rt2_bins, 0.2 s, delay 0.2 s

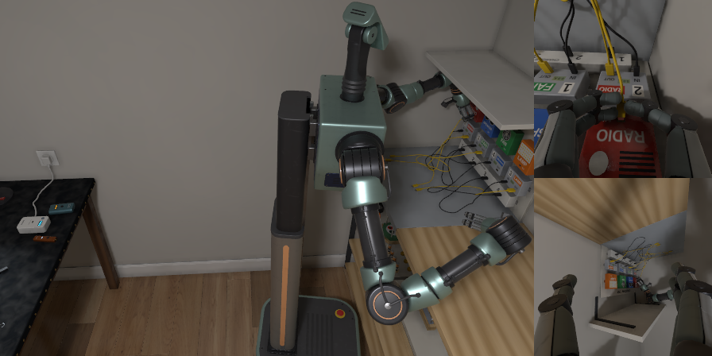R 476 -176 286, 30 76 -58, -93 36 0, 126, tips 0 -75 146, 12 74 147, -12 74 147. L 638 634 199, 46 6 -89, -15 99 -1, 4, tips 0 10 129, 12 -10 130, -12 -13 131. Base. Camera -70 -1085 1096, -9 79 -60, 99 11 0

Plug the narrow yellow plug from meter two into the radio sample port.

0 128 128 128 128 128 128 0 128 128 128 128 128 128 128 128 128 129 128 130 128 128 128 255 128 128 128 128 128 128 128 128 128 128 128 128
